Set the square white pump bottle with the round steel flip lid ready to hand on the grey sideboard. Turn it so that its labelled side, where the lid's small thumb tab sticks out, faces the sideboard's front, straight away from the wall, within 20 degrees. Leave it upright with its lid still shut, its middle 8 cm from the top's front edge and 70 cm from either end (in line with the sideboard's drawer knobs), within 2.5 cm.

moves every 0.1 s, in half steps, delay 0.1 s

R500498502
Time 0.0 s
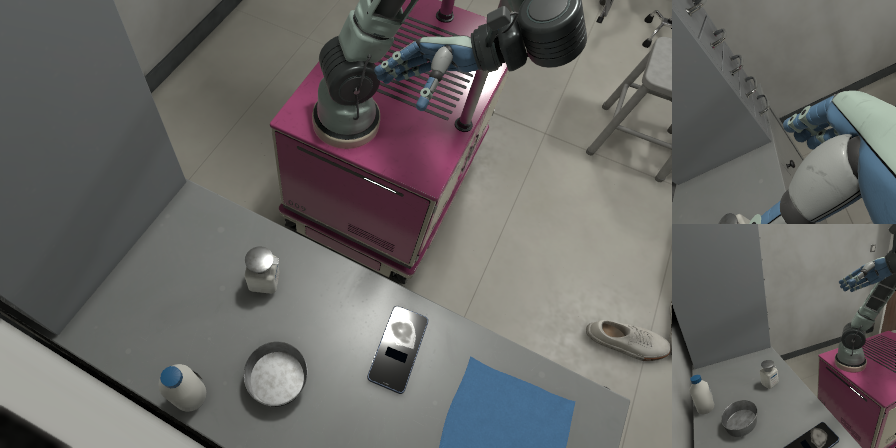C560 R524641392431549446448519583081t513490603i518589604m503590605r489590602l476588586e554626498

R495500508500498500500
R486500517498494498500
R468512515498486496500
R451532503499476492500
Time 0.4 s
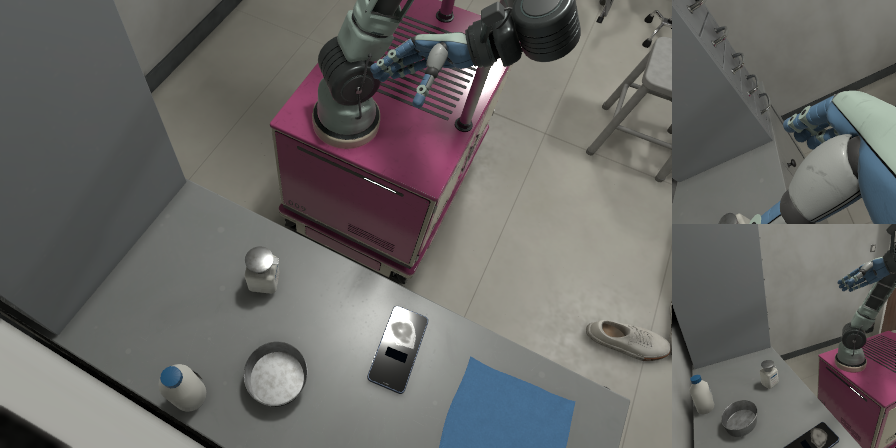C560 R521642394435549442444520580081t513490603i518589604m503590605r489590602l476588586e549624502

R439552487501472492500
R432566474503470494500e493500529
R433572466504470496500e516506516
R434572462506470499500e518506500
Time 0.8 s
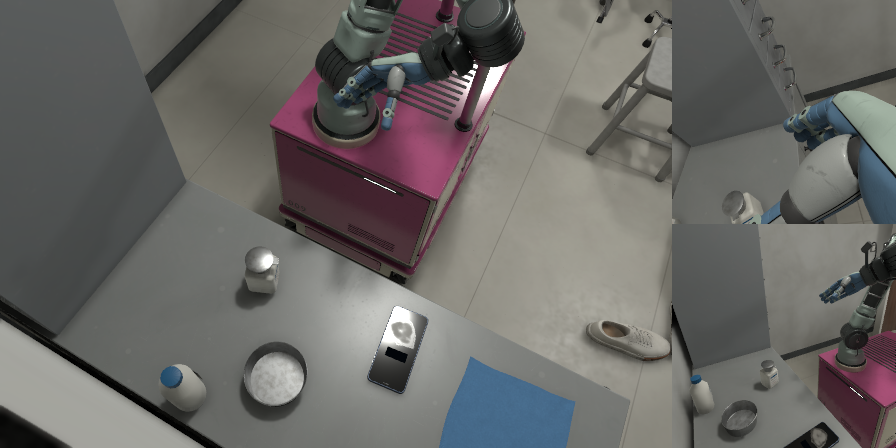C560 R507656388452553430428522566081t513490603i518589604m503590605r489590602l476588586e545623508

R434574460508472501500
R434574460510474503500
R434576460512472503500e480492466
R436574461514472504500e474492461
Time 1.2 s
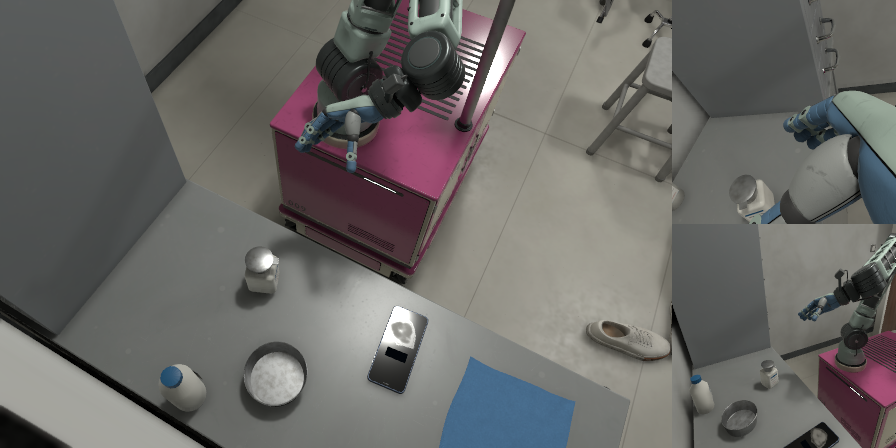C560 R493673379466558426416516551081t513490603i518589604m503590605r489590602l476588586e542622503

R436574463516472504500e449486456
R438574463518472504500e425484453
R441568467519472506500e412486456
R445564474519472506500e404490461
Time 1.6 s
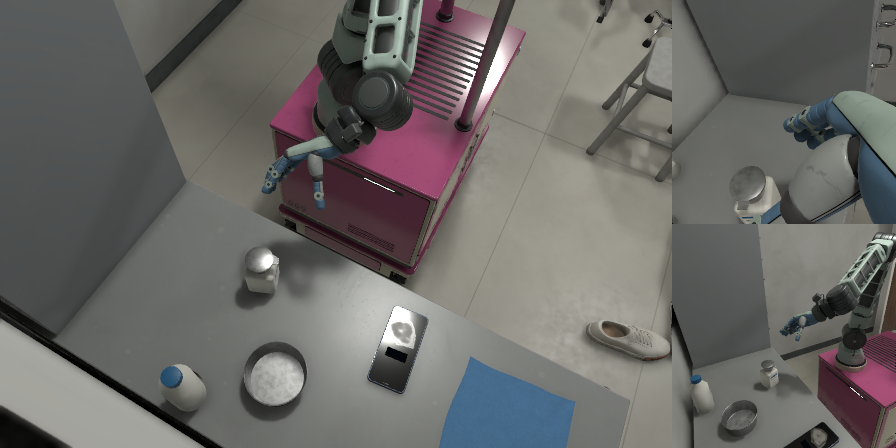C560 R480690371479567429406507534081t513490603i518589604m503590605r489590602l476588586e527619493

R450560480519474506500
R453556487517478506500
R462546494512484503500
R476530501
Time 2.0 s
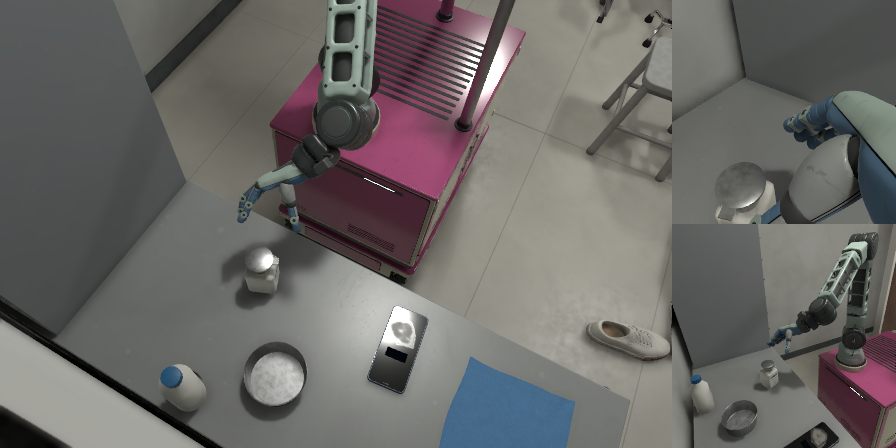C560 R470703368488575435402500518081t513490603i518589604m503590605r489590602l476588586e507618486

R489516505502498500500
hold
hold
hold
hold
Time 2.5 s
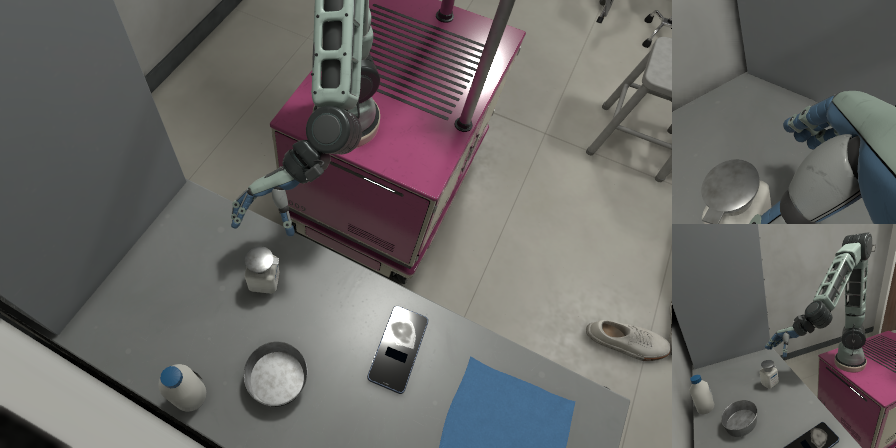C560 R468705368489576436401500517081t513490603i518589604m503590605r489590602l476588586e505618485

R500496502
hold
R502496502
R502496502
hold
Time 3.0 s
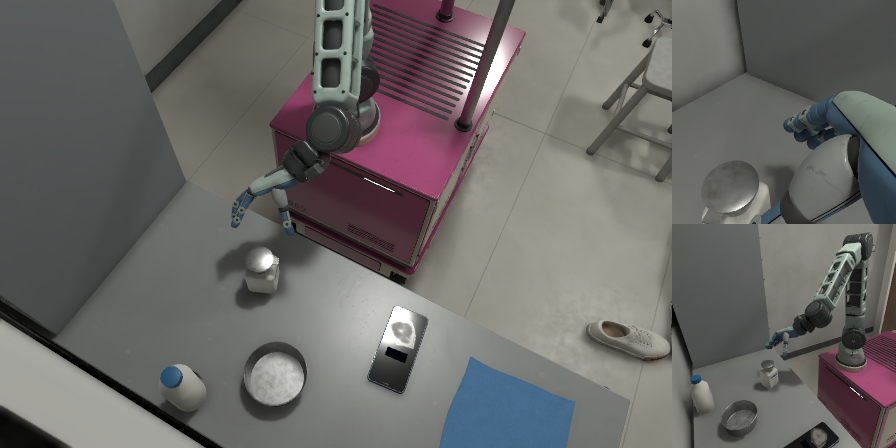C560 R468705368489576436401500517081t513490603i518589604m503590605r489590602l476588586e506618486

hold
R500510496
R499524490500496500500e448506480
R494546479500492500500e419514465
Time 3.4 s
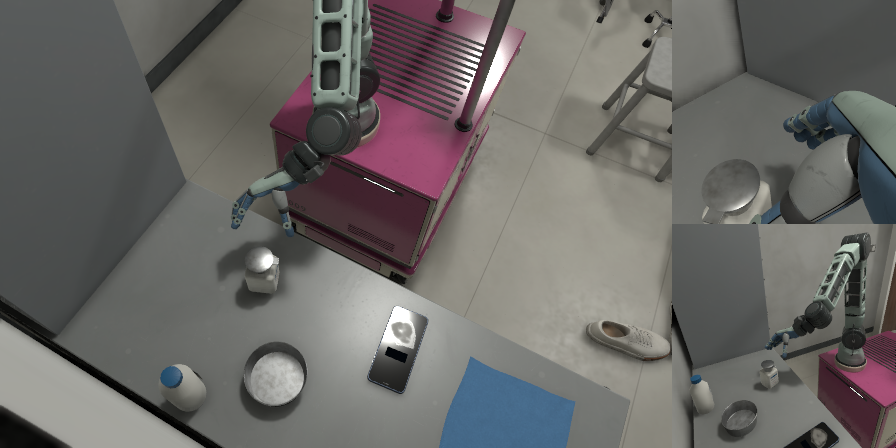C560 R468708367490576436401500516081t513490603i518589604m503590605r489590602l476588586e500619484

R493560473500490500500e401522451
R493566469500492500500e400530441
R495560471500496500500
R499550476500498500500e421536447
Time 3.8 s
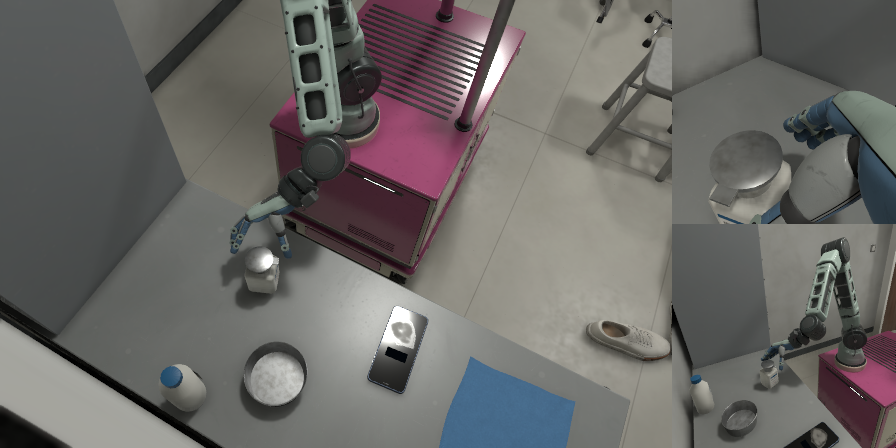C560 R467721361493576436401500511081t513490603i518589604m503590605r489590602l476588586e480625472

R500538482e430534458
R499522488e455524475
R501510494
R502504498
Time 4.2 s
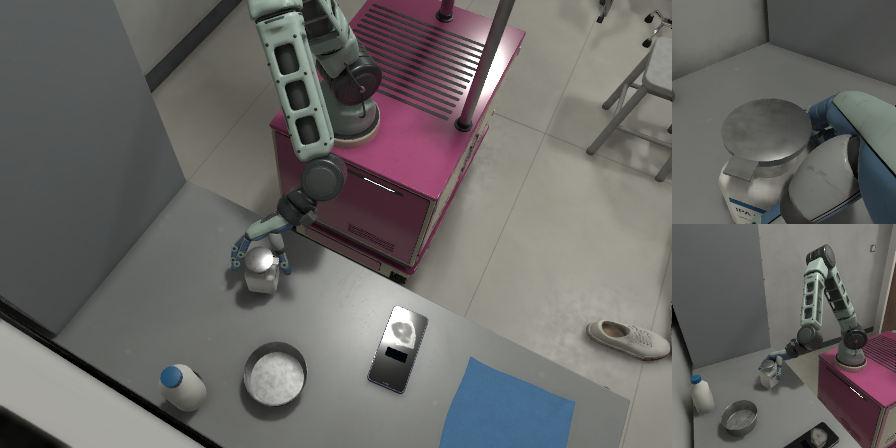C560 R466728357493576436401500510081t513490603i518589604m503590605r489590602l476588586e469630465

hold
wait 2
Rt500508501i500492501m500492500r500492500l500494503
Rt500512501i500488501m500488500r500488500l500491504
Rt500512501i500487501m500488500r500488500l500492504
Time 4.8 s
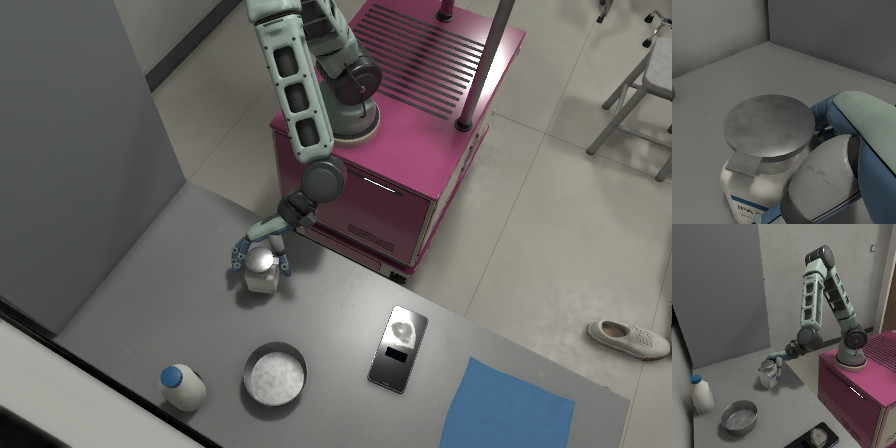C560 R466728357493576436401500510078t513494604i518584605m503585605r490585602l476585588e469630465

Rt500512500i500489500m500488500r500488500l500494503
Rt500505500i500499500m500496500r500494500l501492502
Rt500508500i500497500m500498500r500495500
Rt501518499i500492500m500497500r500497500l500495500
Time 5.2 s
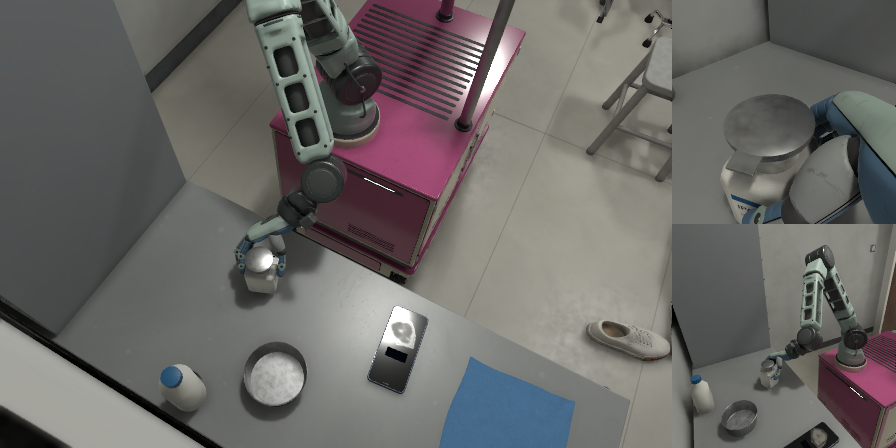C560 R466728357493576436401500510056t513505605i518574606m503574605r490573602l477574592e469630465

Rt502529495i500485499m500493499
R502488502t502528495i500485499r500496500
R502474502t502529494i499482498m500490499r500495500l500497500
R500460502500492500500t501529493
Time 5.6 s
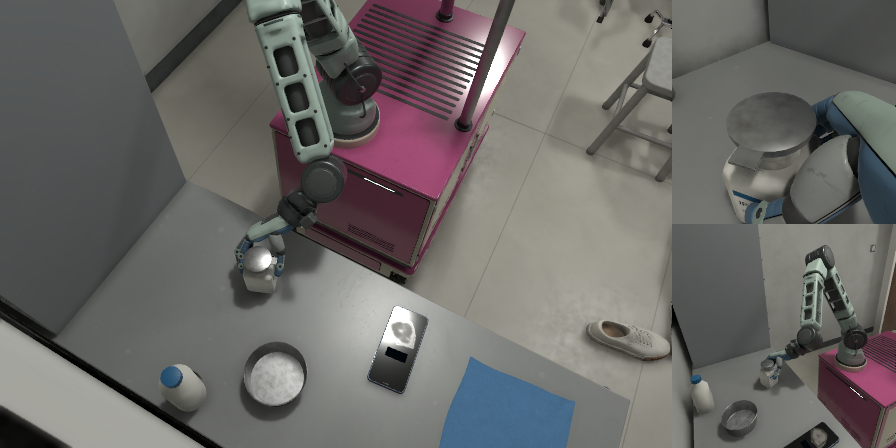C560 R466727357493576436401500510051t513510605i518573606m503573605r489573602l477571591e470630466

R500446502498480500500
R500448502498472500500
R500462502500466500500e534478552
R500476504500464500500e527484545
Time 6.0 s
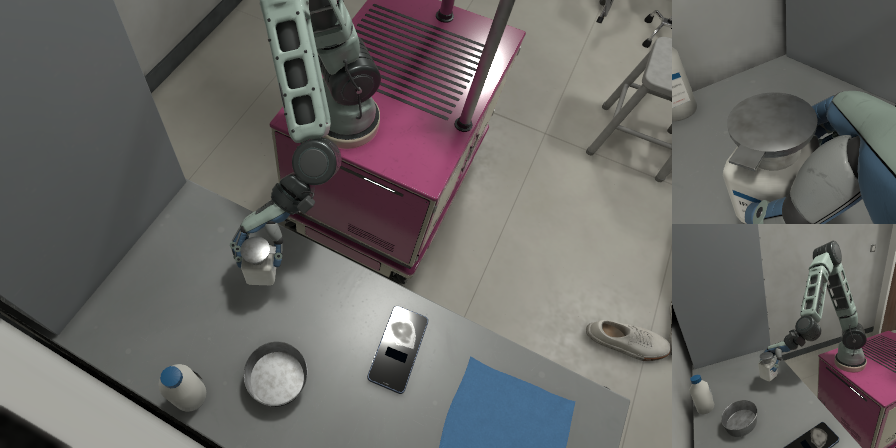C560 R466717357504576435400500494050t513509605i517572606m503572605r489572602l477568591e477625478

R502482504500464500500t501527494i500483498m501491498e518488538
R501486506500468500500t500525495i500484498m501492498e511492529
R501492506498476500500t500524496i500485499m501492499e506496521
R502494504498486500500t500523496i500487499m500493499
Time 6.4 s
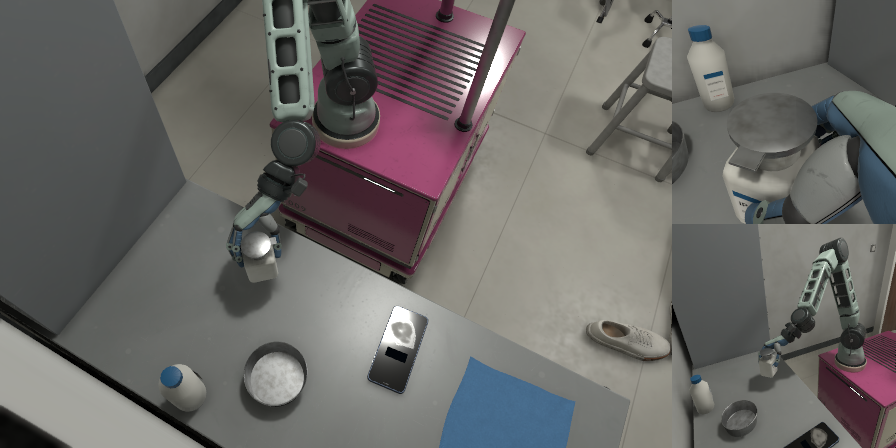C560 R467714358520576438405500469051t512509605i517572605m503572605r489572602l477568591e479623485

Rt501522497m500494500r501497500
Rt501521497i500488499m500494499
hold
Rt501523496i500487499
R502496502500496500500t502527495i500485499m500493499r500496499
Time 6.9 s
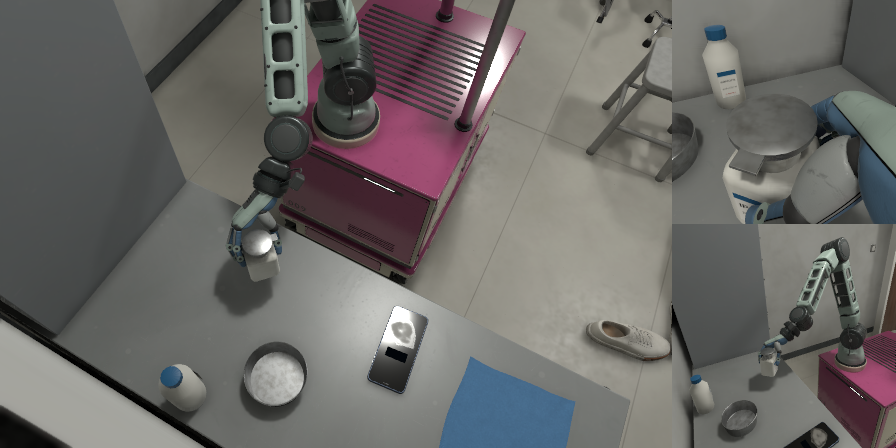C560 R467714358523575438406501466051t512508605i517572605m503572605r490572602l477568591e479623485

R504496502500490500500t502529494i500484498m500492499
R504496504500482502500t502530494
R503498508500472502500i500483498r500495500
R505500511500466500500t502529494i500484498
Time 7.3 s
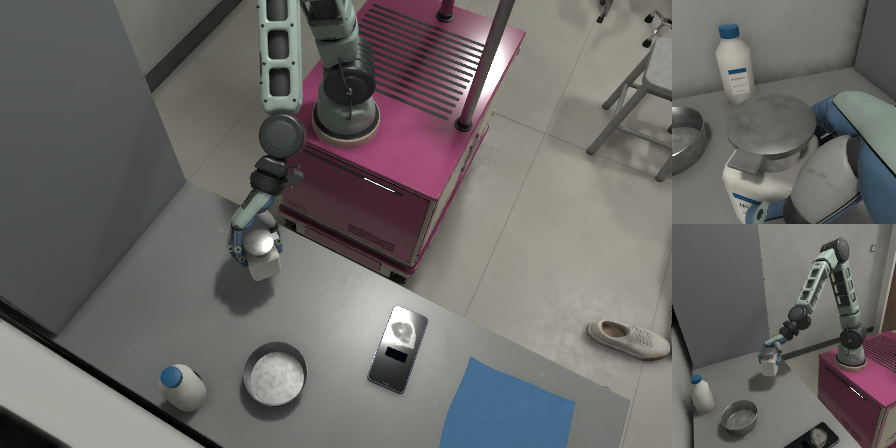C560 R468714359531576442412500453051t512509605i518571605m503572605r489572602l477568591e477623488

R507502511500466500500t502528494i500485498
R507502511500464500500t502527495m501493499
R507506513500464500500t502526495i500486499r501496500
R509510513500464500500t501524496i500487499
